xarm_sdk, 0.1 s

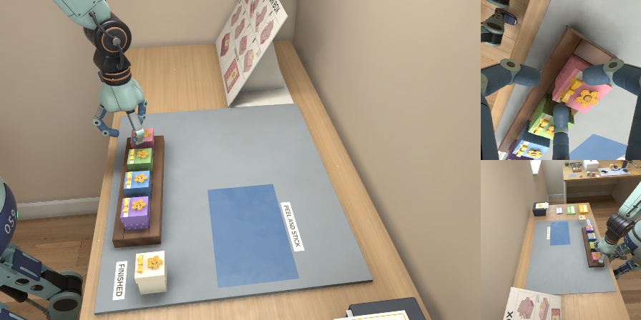R 345 127 77, 1 1 -100, 100 -8 1, 48, tips 0 -31 133, 28 16 133, -28 16 133. Base. Camera 442 -677 673, 15 74 -66, 98 -20 1
arm.set_servo_cartesian([345.3, 126.8, 77.0, 179.7, -0.5, 85.4])
arm.set_gripper_position(286)
arm.move_thumb(0.0, -30.6, 133.0)
arm.move_index(28.2, 16.2, 133.2)
arm.move_middle(-28.1, 16.4, 133.4)
base.move(0.0, 0.0, 0.0)

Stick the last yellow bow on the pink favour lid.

arm.set_servo_cartesian([345.3, 126.9, 94.0, 179.7, -0.5, 85.4])
arm.set_gripper_position(281)
arm.move_thumb(0.0, -30.3, 132.8)
arm.move_index(27.2, 15.2, 133.2)
arm.move_middle(-27.1, 15.4, 133.4)
base.move(0.1, 0.0, 0.0)
